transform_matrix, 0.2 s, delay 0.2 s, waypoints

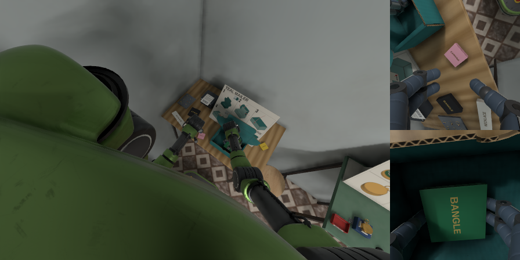R 487 -36 27, 0 -1 -100, 12 99 -1, 79, tips 0 -47 145, 12 49 147, -12 49 147. L 399 223 130, 40 -10 -91, -70 61 -37, 43, tips 0 31 145, 12 -30 147, -12 -30 147. Base. Camera 84 33 974, 35 22 -91, 53 -85 0
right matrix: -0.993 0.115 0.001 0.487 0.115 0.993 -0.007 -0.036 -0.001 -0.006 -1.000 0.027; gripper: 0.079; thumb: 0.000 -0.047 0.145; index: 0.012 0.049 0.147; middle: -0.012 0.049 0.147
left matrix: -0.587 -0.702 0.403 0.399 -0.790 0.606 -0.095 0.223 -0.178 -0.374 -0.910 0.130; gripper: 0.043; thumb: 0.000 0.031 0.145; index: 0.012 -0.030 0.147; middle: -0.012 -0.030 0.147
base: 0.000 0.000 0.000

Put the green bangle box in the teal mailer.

right matrix: -0.993 0.114 0.002 0.487 0.114 0.993 -0.005 -0.036 -0.003 -0.004 -1.000 0.022; gripper: 0.065; thumb: 0.000 -0.034 0.144; index: 0.012 0.036 0.147; middle: -0.012 0.036 0.147
left matrix: -0.587 -0.702 0.403 0.400 -0.790 0.606 -0.095 0.223 -0.178 -0.374 -0.910 0.130; gripper: 0.044; thumb: 0.000 0.031 0.146
base: 0.000 0.000 0.001
